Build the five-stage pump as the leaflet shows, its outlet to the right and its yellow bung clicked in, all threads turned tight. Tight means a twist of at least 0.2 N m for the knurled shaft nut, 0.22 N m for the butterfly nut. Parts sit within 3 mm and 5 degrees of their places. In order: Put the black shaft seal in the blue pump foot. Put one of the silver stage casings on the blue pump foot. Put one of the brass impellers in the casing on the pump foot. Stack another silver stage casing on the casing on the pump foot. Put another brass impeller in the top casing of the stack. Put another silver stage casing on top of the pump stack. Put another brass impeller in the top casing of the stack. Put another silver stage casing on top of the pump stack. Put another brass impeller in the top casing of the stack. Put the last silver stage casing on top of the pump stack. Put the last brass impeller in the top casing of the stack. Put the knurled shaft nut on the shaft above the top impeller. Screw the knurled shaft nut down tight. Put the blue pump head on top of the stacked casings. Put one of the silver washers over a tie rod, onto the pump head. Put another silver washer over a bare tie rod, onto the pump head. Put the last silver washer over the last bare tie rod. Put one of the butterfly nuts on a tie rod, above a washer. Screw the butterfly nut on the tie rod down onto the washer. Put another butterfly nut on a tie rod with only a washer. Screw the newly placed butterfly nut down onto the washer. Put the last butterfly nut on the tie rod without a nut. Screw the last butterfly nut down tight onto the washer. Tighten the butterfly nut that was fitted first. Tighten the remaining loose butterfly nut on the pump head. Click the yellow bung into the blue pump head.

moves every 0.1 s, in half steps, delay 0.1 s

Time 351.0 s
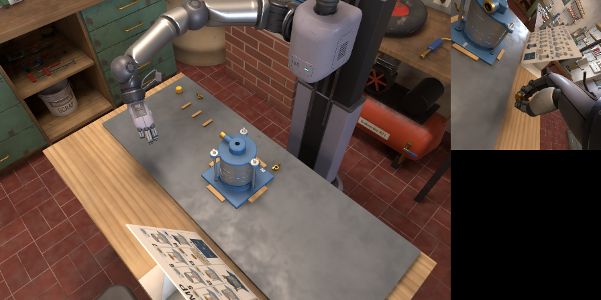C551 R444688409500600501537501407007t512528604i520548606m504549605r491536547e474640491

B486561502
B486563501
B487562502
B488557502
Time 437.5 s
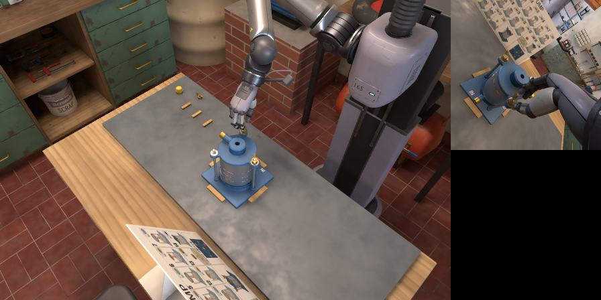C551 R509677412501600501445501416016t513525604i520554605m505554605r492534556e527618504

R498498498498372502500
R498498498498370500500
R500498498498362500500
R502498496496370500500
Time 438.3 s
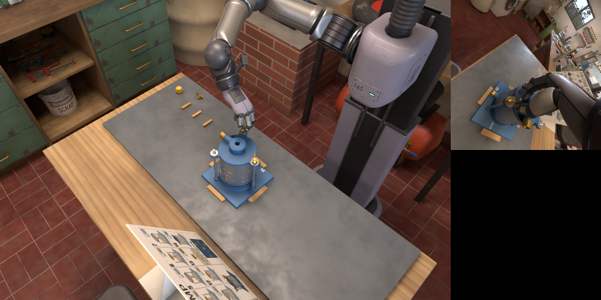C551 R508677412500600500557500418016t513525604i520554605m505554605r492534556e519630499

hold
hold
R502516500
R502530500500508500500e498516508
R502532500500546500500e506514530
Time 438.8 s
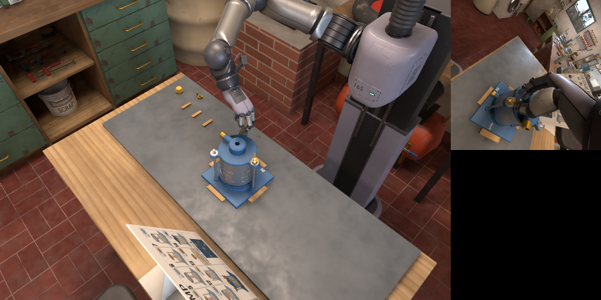C551 R508678412500600500558500418016t513525604i520554605m505554605r492534556e519631498

R502520500500590500500e518506554
R500516502502618500500e528486558
R500512502500626500500
R502498498498624500500m501499500
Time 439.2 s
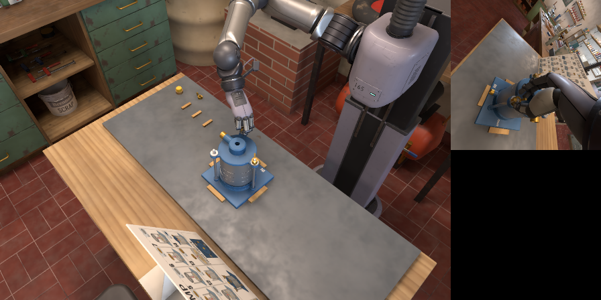C551 R508681412499600501525501403017t513525604i520554605m505555606r492534556e521631504

R506496498496622500500
R506496498496622500500m500498499e518448484
R502498498496632500500m499496499e508450460
R500498498496642502500
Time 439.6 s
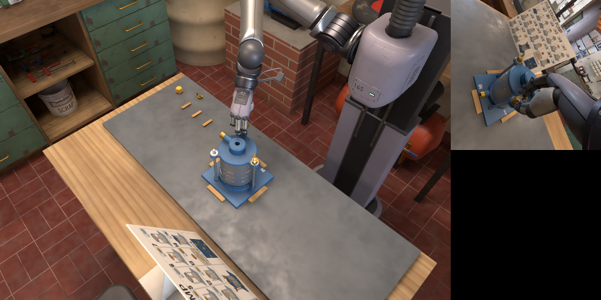C551 R509681412500600502453501412018t513525604i520554605m506557606r492534556e526621505

R500496498498650502500m499495498e508428396
R500496498498652504500m500495498
R502496498498652504500m500495498
R502496498498652504500m500495498
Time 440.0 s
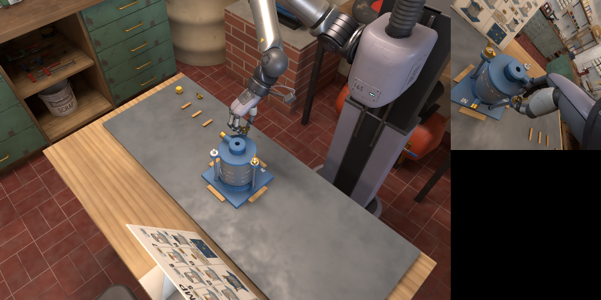C551 R508681412501600501407502463017t513525604i520554605m505556606r492534556e526612493

R504496498500654504500
R504498498500654502500m499496498
R506498498500652502500t500502500e516506384
R506496496500644502500e502526408
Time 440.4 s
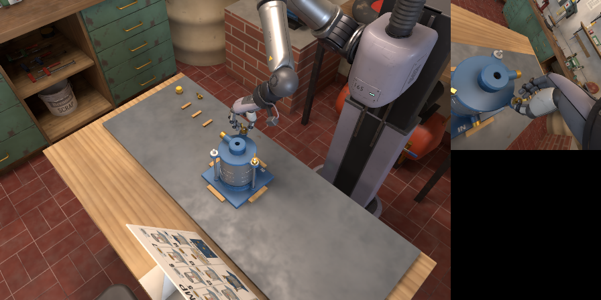C551 R508681412500600500410500544017t512524604i520554605m505553605r492534556e531605471

R506482496500606500500
R506468498502554500500t501502500m500497499
R506468500500480500500m500497500e502490520
R506478500500418500500t502501500e498482554
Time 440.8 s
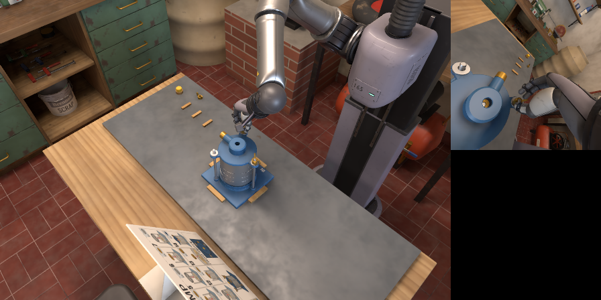C551 R508679412500600500453500589016t512525604i520554605m505553605r492534556e531608460

R504490500500376500500t501499500m500499500e492484584
R502496500500356500500t500499500m500502500e488494604
R502498500500350500500m500503501
R504498500500348502500e478526634
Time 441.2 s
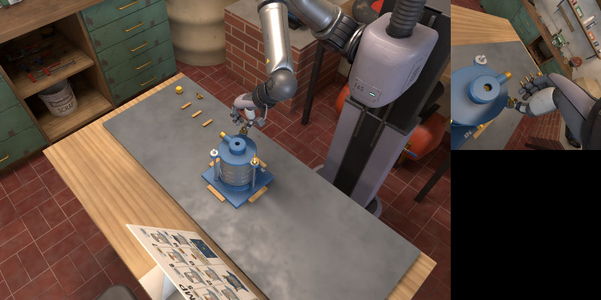C551 R508677412500600500416500553014t513526604i520554605m505551604r492534556e530606470

R506498500500348502500
R506498500500348502500
R504498498500346502500e478586634
R504498498500348502500
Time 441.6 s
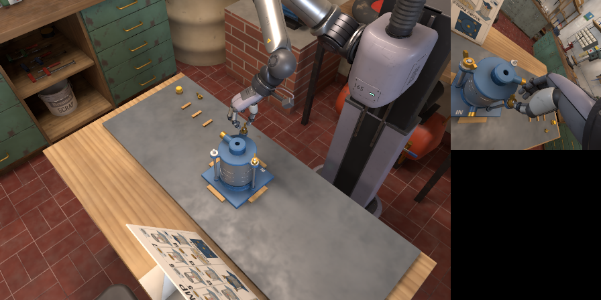C551 R508677412501600500407501464016t513525604i520554605m505553605r492534556e526614496

R502498498498354502500
R500498498498360502500
R500498498498366502500
R498496498498372502500
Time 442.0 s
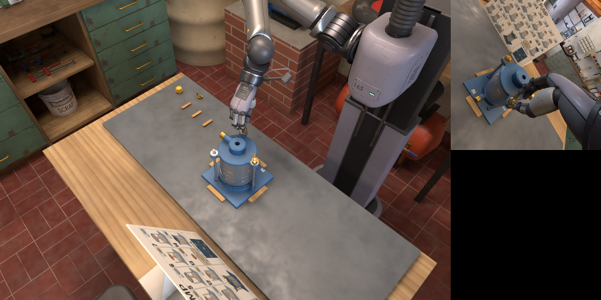C551 R509677412501600501460501408016t513525604i520554605m505553605r492534556e524626507

R498498498498372502500
R500498498498366500500
R502498498496370500500
R504496496496404498500
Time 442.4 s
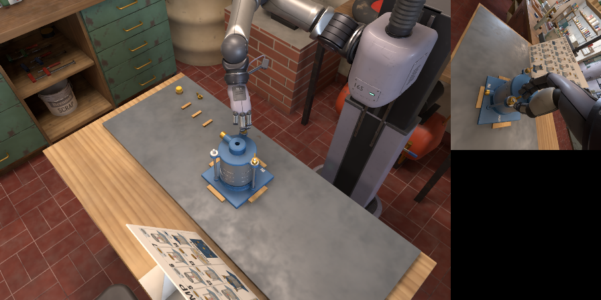C551 R508677412499600502519502402016t513525604i520554605m505553605r492534556e521630505

hold
hold
hold
hold
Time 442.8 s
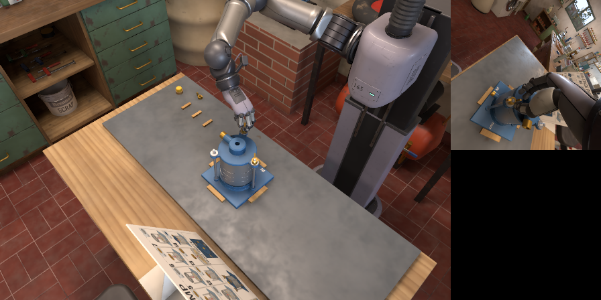C551 R508677412500600500557500418016t513525604i520554605m505553605r492534556e519630498

hold
R502516498
R502530498500506500500
R502532500500546500500
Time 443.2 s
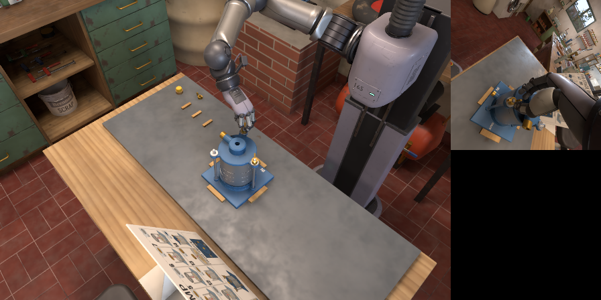C551 R508678412500600500557500418016t513525604i520554605m505553605r492534556e519631498

R502520500500590500500e518506554
R502508502500618502500e528488560
R504500502498626500500e532470548
R504496500496624500500m501496498
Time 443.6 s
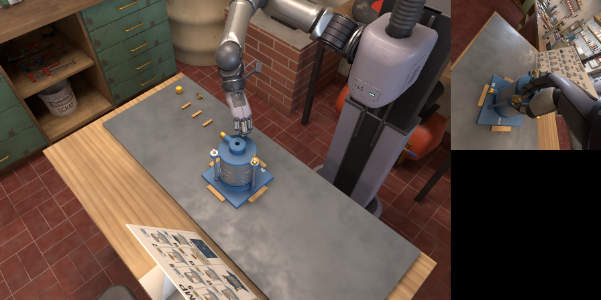C551 R508681412499600502517502401018t513525604i520554605m505557606r492534556e521631504

R506496498496622500500e530438504
R506496498496624502500m500496498e518448484
R506496496498632502500e508450458
R504496496498642502500t504500501m500498500
